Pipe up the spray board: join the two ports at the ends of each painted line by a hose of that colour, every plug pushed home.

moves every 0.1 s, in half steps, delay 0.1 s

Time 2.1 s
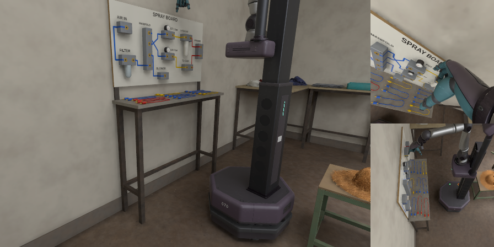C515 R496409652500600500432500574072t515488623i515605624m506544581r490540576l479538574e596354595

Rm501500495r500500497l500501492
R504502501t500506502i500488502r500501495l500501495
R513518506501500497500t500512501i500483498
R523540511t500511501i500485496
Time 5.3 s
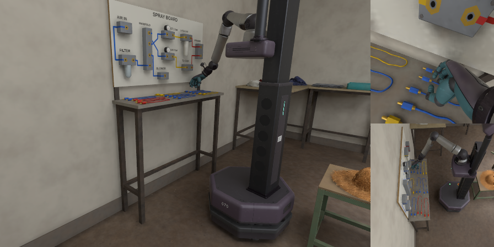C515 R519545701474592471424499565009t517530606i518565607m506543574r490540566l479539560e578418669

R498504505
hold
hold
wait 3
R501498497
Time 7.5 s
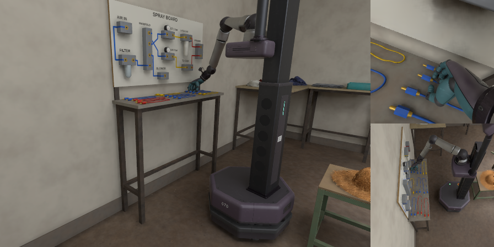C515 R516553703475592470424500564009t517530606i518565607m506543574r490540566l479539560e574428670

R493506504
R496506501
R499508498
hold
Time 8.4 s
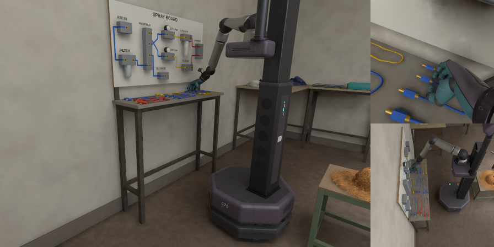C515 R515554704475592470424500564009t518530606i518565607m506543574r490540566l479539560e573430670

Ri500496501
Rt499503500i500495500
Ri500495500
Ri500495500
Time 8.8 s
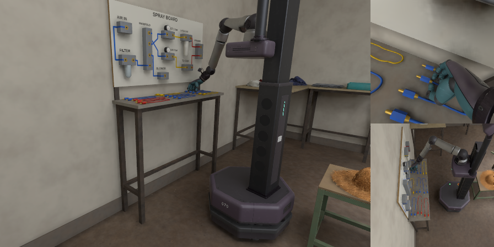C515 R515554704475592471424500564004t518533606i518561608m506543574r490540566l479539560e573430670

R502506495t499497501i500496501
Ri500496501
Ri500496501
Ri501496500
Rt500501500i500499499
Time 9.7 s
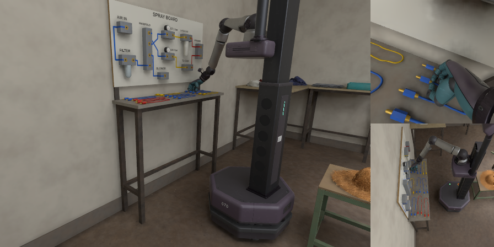C515 R515555704475592471424500565000t518535605i519553606m506543572r490540564l479539558e573430670

R503498497m500500497r500500497
R503490497m500500497r500500497l500500498
R503480497t501508497m500500497r500500497l500500498
R501468497t501507498i502493497m500500497l500500498
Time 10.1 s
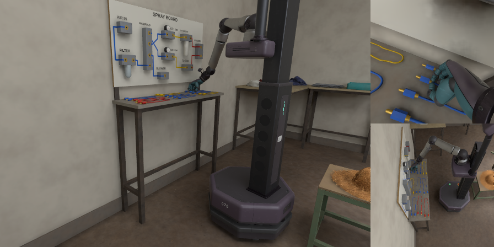C515 R515554704475592470424500565000t518536605i519552607m506544568r490540561l479540555e573429670

R501460497t501504499i501495498m500500497r500501497l500501498
R499456498t500504499i500496498m500500497l500501498
R501466497m500501498
Ri500495498r499502499l500501499
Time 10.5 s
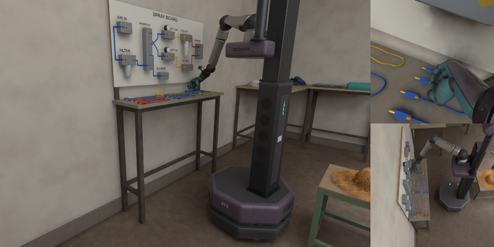C515 R516549703475592470424500565000t518536606i520552608m506544565r490541557l479541552e573425669

hold
hold
hold
R505490490497504499500e506490500
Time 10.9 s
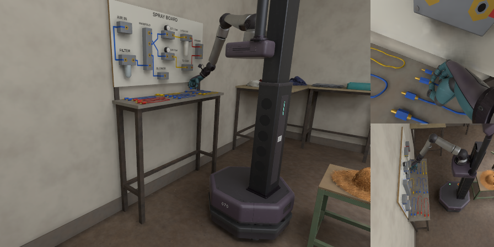C515 R516547703475592470424500565000t517535607i519552608m506544564r490542556l478541551e573422669

R510482480492512496500e509476497
R513474464487522494500
R517468450483528493500
R518464435478534491500
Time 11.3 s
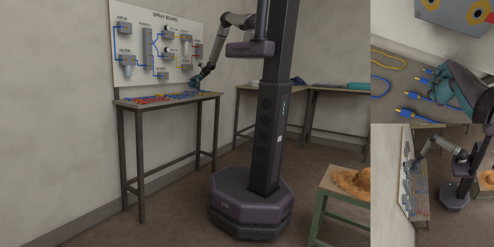C515 R516545701475592469427503568000t517535607i519552608m506544564r490542556l478541551e575419668

R516458423475540488500
R510452412474542486500
R506446407473544484500
R502438400473544484500
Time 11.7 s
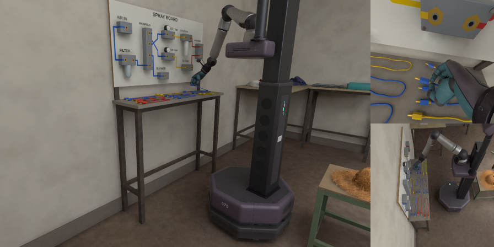C515 R519539691473589463443516580000t517535607i519552608m506544564r490542556l478541551e575409665

R497430398473544484500
R490418396475544483500t501506498i501495497
R484408398475544483500t501507497i501494496
R476398398478544484500t501508496i501493495m500501499
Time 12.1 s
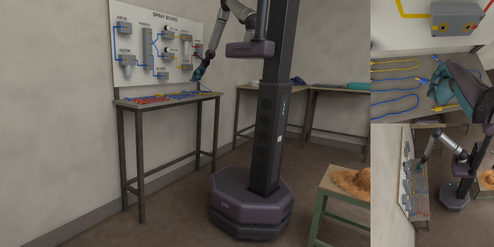C515 R518528675471586458466532588000t517535607i519552608m506544564r490542556l478541551e571394655

R473392402478546486500t501509496i501492495r500501499
R466386406480546490500t501510495i502491494
R461380412481546494500i502490494
R456376420480546496500e545428427
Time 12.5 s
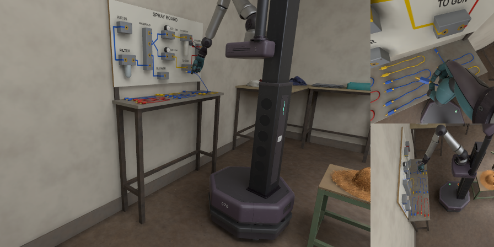C515 R514514662467583456488543590000t517536607i519552608m506545563r490543556l478542551e571378641

R452374428480546498500t502510495e549438433
R451374437477546501500
R448376446477546506500
R448380454474546509500
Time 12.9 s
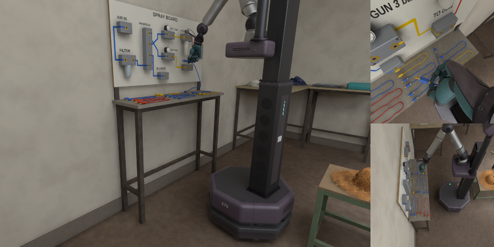C515 R507495650457580457511552585000t517536607i520552608m506545563r490543556l478542551e578367629

R447384463472544510500
R446388472470542510500
R446394478468540511500
R447400487465538514500
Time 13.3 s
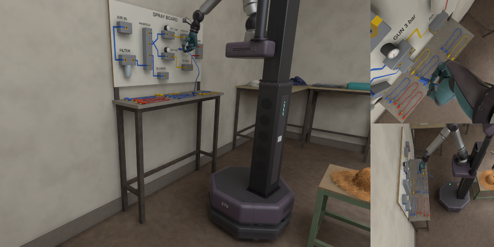C515 R497474642442571460531565570000t517536607i520552608m506545563r490543556l478542551e584362621

R449406492465536514500t501510495i501491494e518498502
R451416500465534514500t501507497i501494496
R456426507468528511500t501505497i500495497
R463444510472522510500
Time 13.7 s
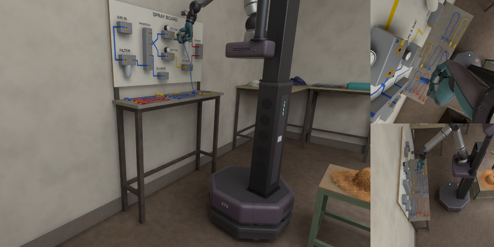C515 R488460641431560461538577552000t517536607i520552608m506545563r490543556l478542551e587361620

R470458512477518508500t501506497
R482474508t501507497i501493496
Rt501508496
Rt502509496i502492495
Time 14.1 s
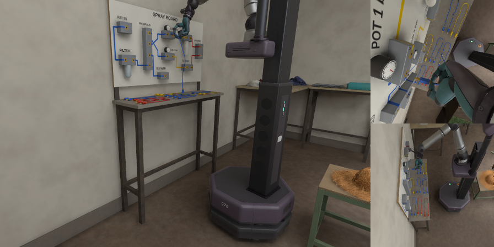C515 R482451642423551462539586534000t517536607i519552608m506545563r490543556l478542551e587362623

Rt501506497i501494497
Ri501495497
Rm500500501
hold
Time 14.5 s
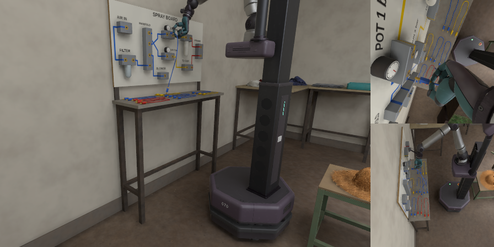C515 R481450643422550462539586533000t517536607i519552608m506545563r490543556l478542551e587363623

Rr500500501
R504500501
hold
hold
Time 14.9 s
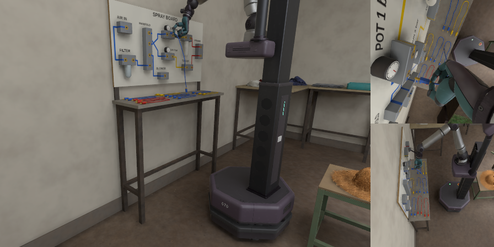C515 R481450643422550462539586533000t517536607i519552608m506545563r490543556l478542551e587363623

R504498501
hold
hold
hold
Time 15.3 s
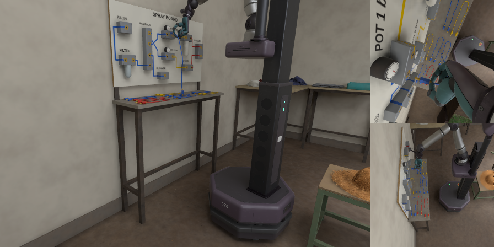C515 R481450643422550462539586533000t517536607i519552608m506545563r490543557l478542551e587363623

hold
hold
R501498504494496494500
R497498510489492487500
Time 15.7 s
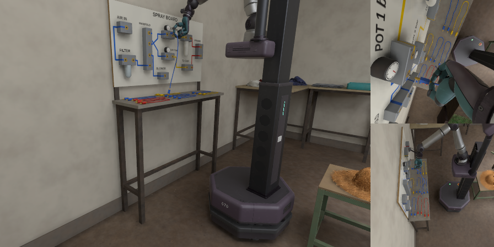C515 R481450643422550462539586533000t517536607i519552608m506545563r490543557l478542551e587363623

R495498516483488482500
R493498517483488482500
R493498515487490486500
R492498513493494492500
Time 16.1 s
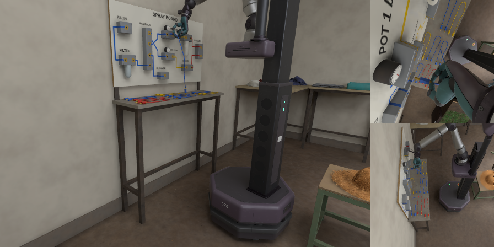C515 R481450644427552456543585529000t517536607i519552608m506545563r490543557l478542551e584366628

R491498511
R491498510
R492498509
R492500509
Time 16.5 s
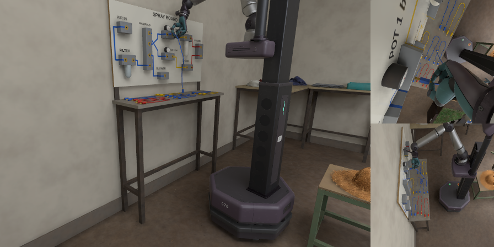C515 R479450646431554451547584527000t517536607i519552608m506545563r490543557l478542551e581368631

R492498509
R492498507
hold
Rt502506497i502493496r500500499
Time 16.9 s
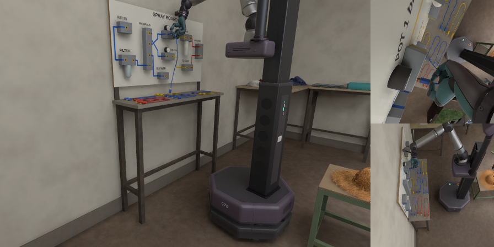C515 R478450648431554451547584527000t517536607i519553608m506545563r490543557l478542551e579369632

Rt502507497
Rt502508496i501492495
Rt502509495i500491494m500500499
Rt502510495i500490494
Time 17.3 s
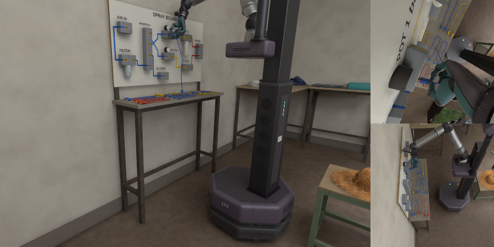C515 R477450648432554451547584527000t516536607i521552608m506545563r490543556l478542551e579370633

hold
R499498503503504503500t504514492i503487491m500500501
R496498506508516510500t504520487i503481486
R492498507511526513500t505522485i504480484
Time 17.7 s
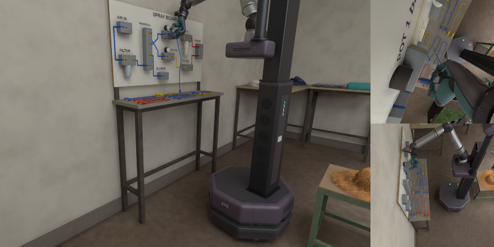C515 R477450648431554451547584527000t516536607i520552608m506545563r490543556l478542551e579370633

R489496510510524511500
R487496513m500500499
R488494519
R484496522
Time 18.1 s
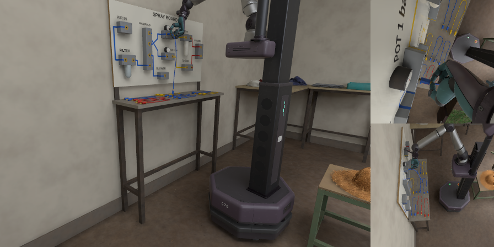C515 R475450648424552462545585526000t515537607i519552608m506545563r490543556l478542551e580367629

R483494523
R481494524
R486494520
hold
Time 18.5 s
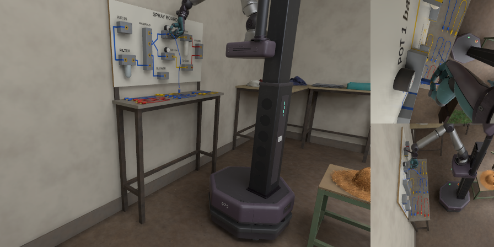C515 R474450650423552462545585526000t514537606i519552608m506545563r490543556l478542551e579368630

hold
hold
hold
hold
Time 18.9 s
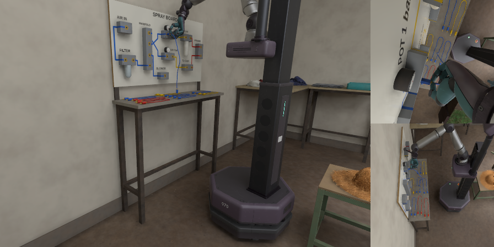C515 R474450650423552462545585526000t514537606i519552608m506545563r490543556l478542551e579368630

hold
hold
R495498510t507521486i505480485e504502507
R501500504500500500500t505515491i503487490m500500502r500499502l500499501
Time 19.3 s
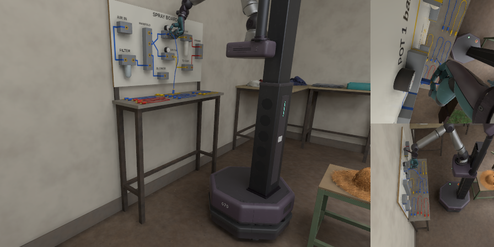C515 R474450650423552462545585526000t514537606i519552608m506545563r490543556l478542551e579368630

R504500501t504502497i500502497m500498506r500496504l501499503
Rt503492501i498513500m500497508r500498508l501498507
R508498504t504489502i498515501m500499508r500499507
R510496505t503489502i498512501
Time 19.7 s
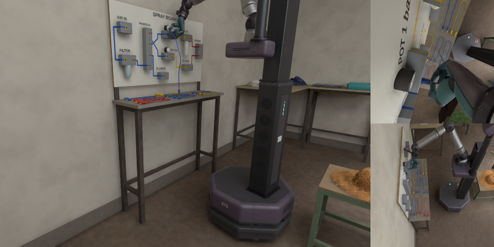C515 R474450650423552463545585526000t515535606i519556606m506543568r490540561l479540554e580368630

R513490506t504491501i500504500m500501503r500500502l500500502
R516484509t504495500m500500502
R529480509t500501499i500499500r500500501l500500501
R539478508t499503499
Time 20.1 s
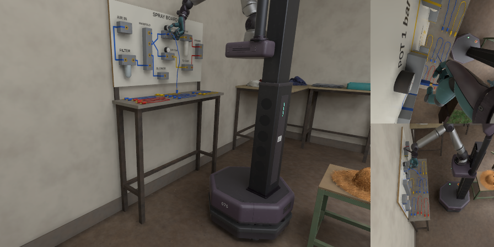C515 R476449651423552463545585526016t519524607i518567608m506543574r490540565l479539559e581367630

R545480501501494497500
R545484489506486492500t499502500
R548490475510476486500
R555496462514468478500
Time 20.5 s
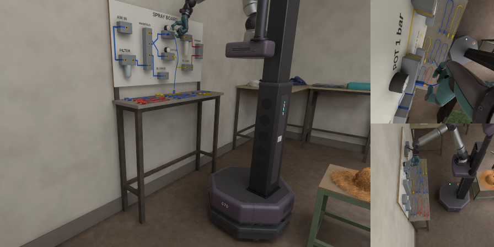C515 R482446651425554461546584528013t518527606i517567608m506543574r490540566l479539559e585365627

R563502451517464475500
R569506442518460473500
R569514436518458473500
R568520432516458473500
